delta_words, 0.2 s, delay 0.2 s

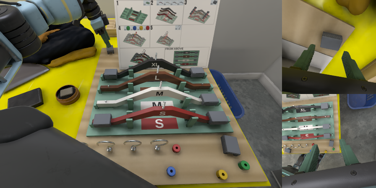R 301 -44 224, -10 97 20, 98 7 18, 46. L -169 341 606, 25 97 5, -23 1 97, 60. Base. Head 26 52. Camera 414, 0 79 61, 100 0 0

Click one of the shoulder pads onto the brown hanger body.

R right 0 L away 3 tipaway 0 B500500500
